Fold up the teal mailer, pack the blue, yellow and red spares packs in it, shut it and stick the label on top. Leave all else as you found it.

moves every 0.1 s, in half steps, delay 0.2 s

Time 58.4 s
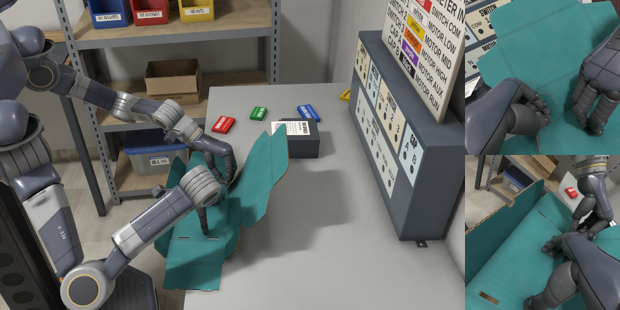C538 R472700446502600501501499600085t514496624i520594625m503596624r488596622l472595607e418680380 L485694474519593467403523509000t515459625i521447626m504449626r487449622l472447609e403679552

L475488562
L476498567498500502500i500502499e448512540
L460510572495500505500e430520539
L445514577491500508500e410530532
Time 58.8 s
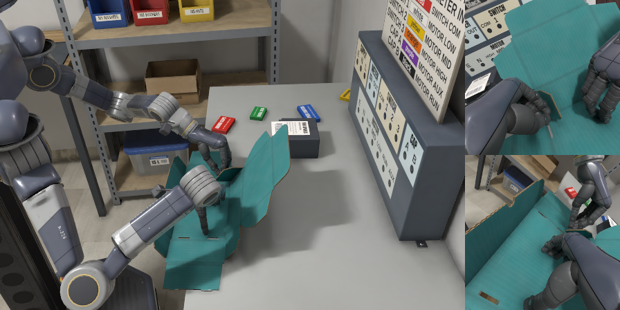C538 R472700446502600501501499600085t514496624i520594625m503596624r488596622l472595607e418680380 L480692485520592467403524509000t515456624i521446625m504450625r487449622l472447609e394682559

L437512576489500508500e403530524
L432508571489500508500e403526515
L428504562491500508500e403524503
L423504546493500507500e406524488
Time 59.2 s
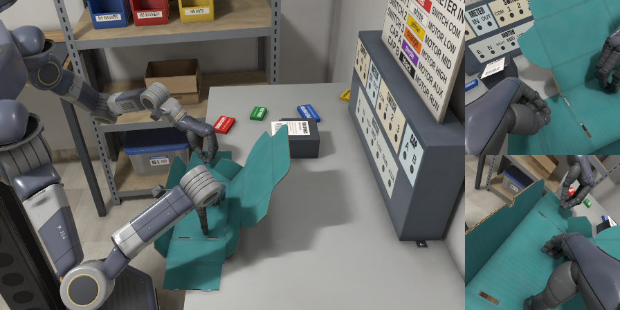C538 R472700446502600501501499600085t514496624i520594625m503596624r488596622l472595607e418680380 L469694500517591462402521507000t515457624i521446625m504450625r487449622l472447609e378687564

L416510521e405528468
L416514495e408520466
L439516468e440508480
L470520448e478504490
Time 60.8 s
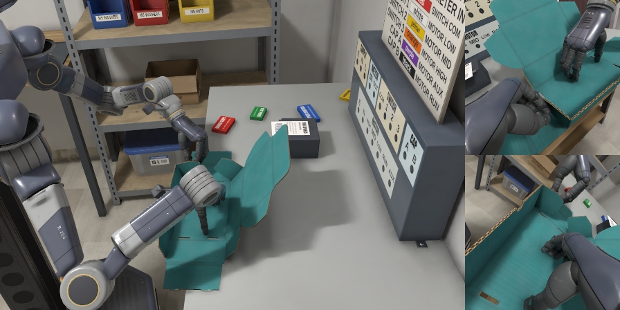C538 R472700446502600501501499600085t514496624i520594625m503596624r488596622l472595607e418680380 L462692488493593464408508538000t515457624i521446625m504450625r487449622l472447609e393679565

L471516452504512501500e514498487
L481512473
L500502498
L521492525496492501500
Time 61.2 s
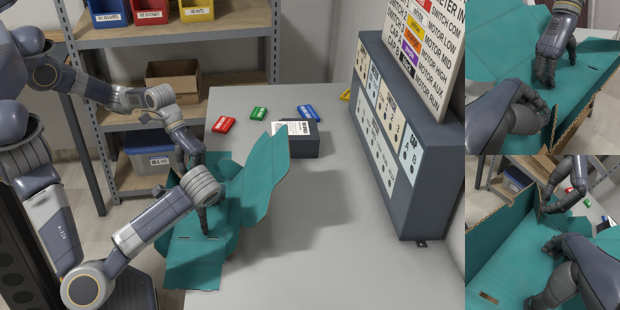C538 R472700446502600501501499600085t514496624i520594625m503596624r488596622l472595607e418680380 L457694476488594468413505548000t515456624i521446625m504450625r487449622l472447609e397678562

L533488539496488499500
L523492524498492498500
hold
hold
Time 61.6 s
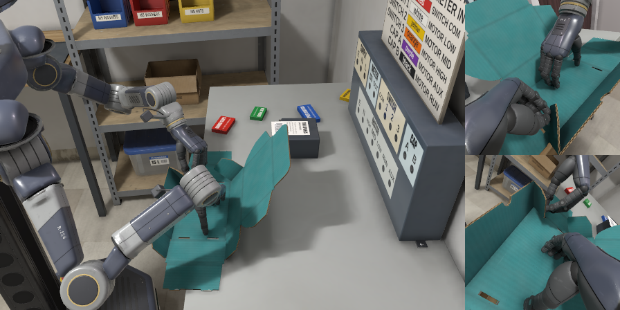C538 R472700446502600501501499600085t514496624i520594625m503596624r488596622l472595607e418680380 L461692481490593466410506544000t515456624i521446625m504450625r487449622l472447609e395678564

L512502530498490498500
L520504565495480497500
L521508584493478495500e443520522
L518512586495484493500e439518521
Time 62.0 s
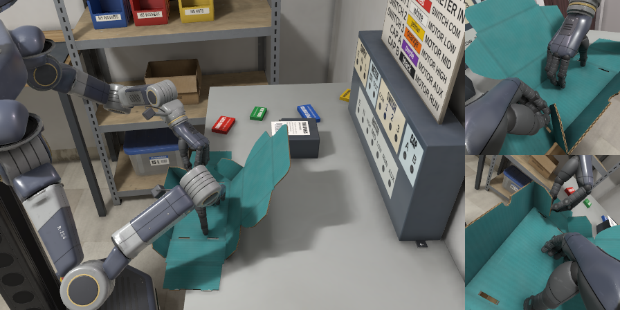C538 R472700446502600501501499600085t514496624i520595625m503596624r488596622l472595607e418680380 L462692486493593464408508538000t515456624i521446625m504450625r487449622l472447609e390680566

L504508577498496486500
L491498563500508480500
L480492546502516475500
L477490533501520473500
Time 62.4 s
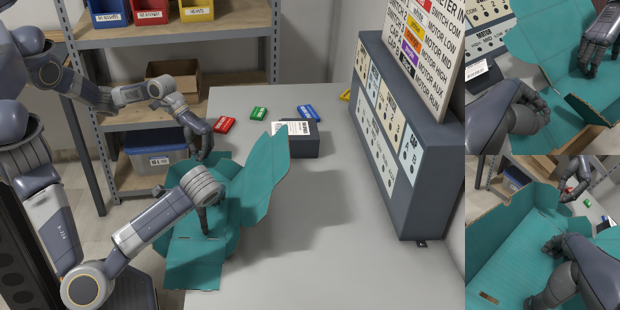C538 R472700446502600501501499600085t514496624i520594625m503596624r488596622l472595607e418680380 L465693502502592460406515530000t515456624i521446625m504450625r487449622l472447609e380683569

L486494515501514484500
L496498503
hold
hold
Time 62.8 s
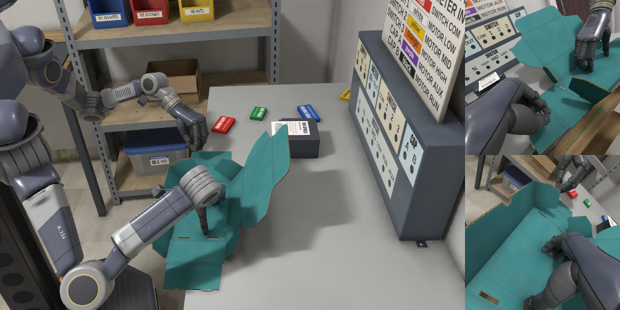C538 R472700446502600501501499600085t514496624i520594625m503596624r488596622l472595607e418680380 L461691510514591460414531541000t515456624i521446625m504450625r487449622l472447609e368687569

hold
hold
R497512494t501508501i501496501m501496501r500492500l500495502 L509484494507514503500t500501500i500498500m500497500r500496501l499496501
R497480494499502504500t501509501 L514464489515526505500t500518503i500483503m499481503r499482503l497483503
R491440496498516502500t501508501i500495501 L517454483519532505500t500535502i501470502m499463502r499463502l498469501
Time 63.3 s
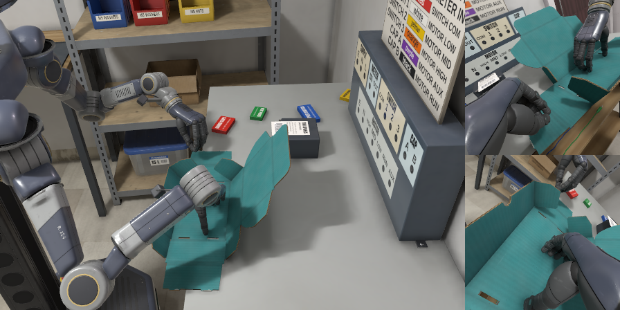C538 R472700446502600500501499600085t514496624i520595625m503597624r488596622l472595607e418680380 L461691510512591460414530542000t515457624i521446625m504450625r487449622l472447609e371685571

R482410493498528500500t500504500e515470479 L510454478519532503500t500541500i500469500m501465500r500464499l501469498
R479410487498534500500t500503500i500498500m500498500r500499500l500499500 L508460474518532501500t500529498i499478498r501476497l502479496
R485436486498530502500t500500499i500498499m500495500r500496500l500495500 L506472477514526499500i499486498m501488498r501489498l502488496e558448504
R495472493t500501499m500495500r500496500l500496500 Lr501495499l501492497
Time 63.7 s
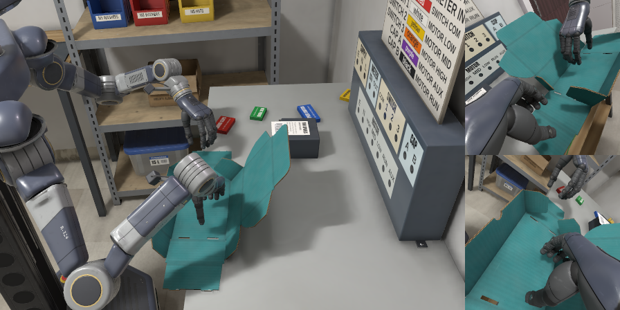C538 R470687445500600499516501599071t515506625i521590626m504593625r488588622l472590609e421675376 L464682506501596472426520565064t515493626i521415627m503413627r487412623l470414610e389670576

Rt500502499i500496499m500495500r500496500l500500499 Lm500496499
Rt500504500i500494500m500495500r500495500l499503498 L498502502500500500500
Rt500505500i500494500m500495500r500495500l499503498
Rt500506500i500494500m500495500r500495500l499504498
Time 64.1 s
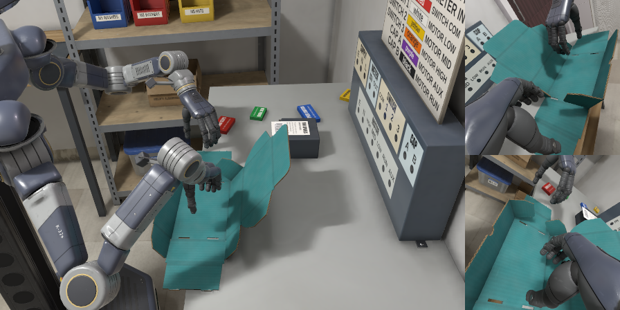C538 R469681443499600499526501597064t515508624i521586625m504587625r488584622l473583611e421674375 L465679504499597477432516572082t515502625i521405626m504405626r488404622l472404607e392667577

R498498500i500495500m500495500r500495500l499508498 L498498500
Rt500505500i500495500m500495500r500495500
Rt500504500i500496500m500495500r500495500 L498500500
R496492499502502498500t500504500i500495500m500495500r500494500 L498498498500502500500
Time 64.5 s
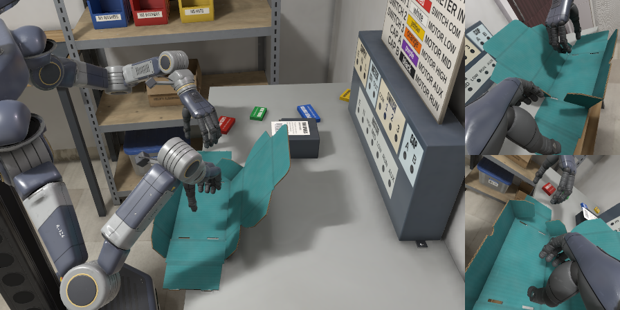C538 R469681443499600499525502597052t515513624i521579625m504581625r488578622l473584611e421674375 L465679504499597477432516572082t515502625i521405626m504405625r488404622l472404606e392667577

R491480497501506496500t500504500m500495500r500494500 L495494497502506500500
R490476490502516498500t500504500i500496500m500495500r500494500 L499488486508514499500
R491480475502528502500t500504500i500496500m500495500r500494500 L505484473512526498500
R495490452507532505500t500503500m500495500r500494500 L509486462514534498500
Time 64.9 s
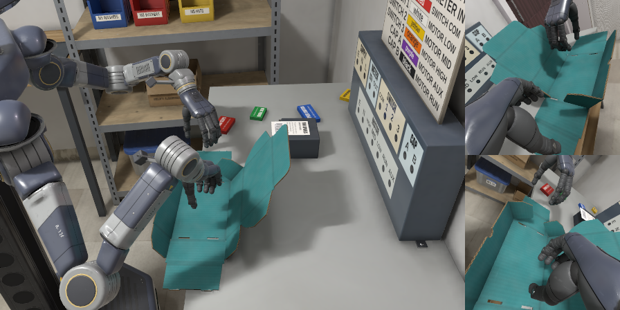C538 R468678443500600500529500596040t515519624i521573625m504574625r488570622l472590609e420673374 L465678504498598478435515574082t515502625i521405626m504405625r488404622l472404606e395664576

R495496430513530506500t500503500i500496500m500495500r500494500 L510490455515534495500
R494500412520530509500t500503500i500496500m500495500r500494500 L509492448515534493500
R492500402522528510500t499504500m500495500r500494500e429526490 L505494440513536494500
R493500404524526510500i500496500m500495500r500494499e436520495 L506496432511536494500
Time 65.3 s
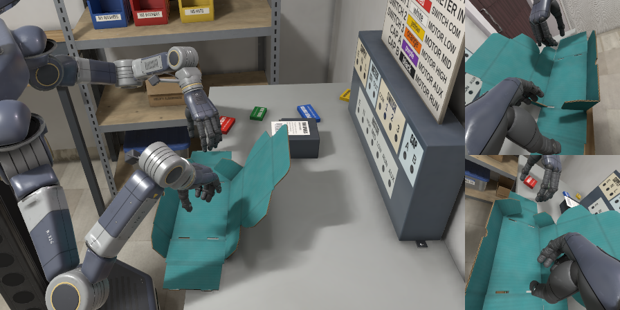C538 R468676431497600507550495586030t516522624i521569625m504567625r488562622l472590609e409679372 L467676496497599490455508589082t515502625i521405626m504405625r488404622l472404606e407657570

R494500410526526508500t500504500i500496500m500495500r500494499e445520502 L507498428511534494500
R499504425524526508500t500504500i500496500m500495500r500494500 L509504427507534495500
R505508440524526508500t500504500i500496500m500495500 L514514428504532497500e543482433
R520514452524526510500t500504500i500496500m500495500r500497500 L515536436500528500500e531494437
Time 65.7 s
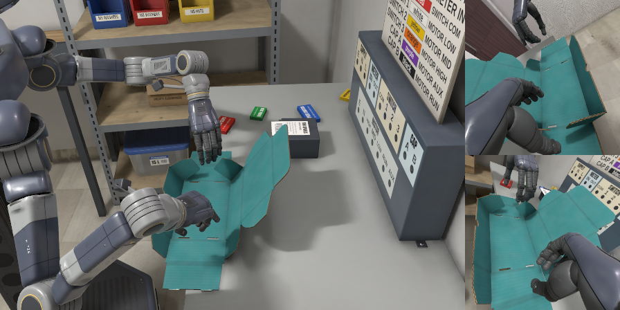C538 R466676411494596528568484572021t515527624i521564625m504561625r488555621l472590609e396683372 L469675480500600499481500598082t515502625i521405626m504405625r488404622l472404606e419650558

R533524459524526510500t500504500i500496500m500495500 L515562447500524498500
R547534465524524508500t500504500i500496500m500495500 L512574467500516498500
R559540469521522504500t500504500i500496500m500495500 L508568488500510500500
R566542482514514501500t500504500i500496500 L502562500
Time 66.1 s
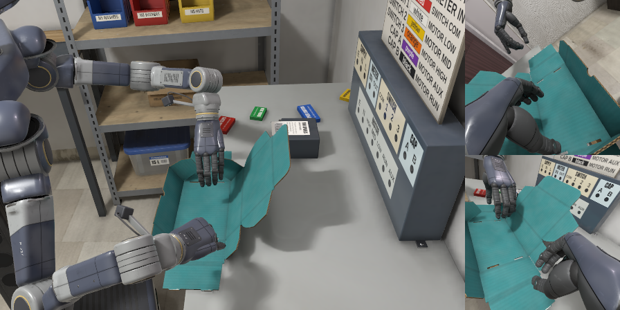C538 R472680401495588546581477553010t515532624i521559625m504555625r488551622l472590609e394686375 L473685467500600501502499600082t515502625i521405626m504405625r488404622l472404606e424652545

R569540500506506501500t500504500i500496500 L500560502498502498500
R573540521t500504500i500495500 L498542502
R578542537t500504500e547488502
R557530532t500504500e533490502 Le502494500
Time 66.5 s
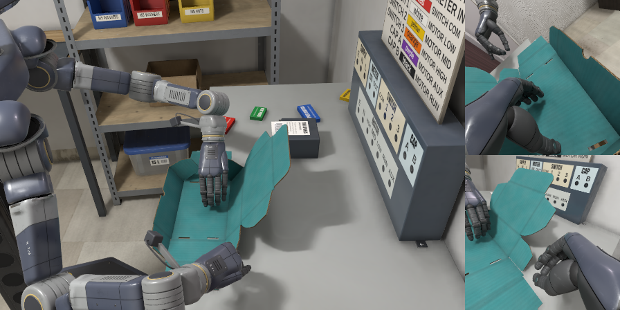C538 R488689399497583555586474544001t515536624i521554625m504551625r488551622l472590609e402685376 L474699466500600500505500600082t515502625i521405626m504405625r488404622l472404606e422658544

R523510514t500504500 L498498502
Rt500501500
Rt500505498i500496499m500498499
R496498503t500506498i500495499
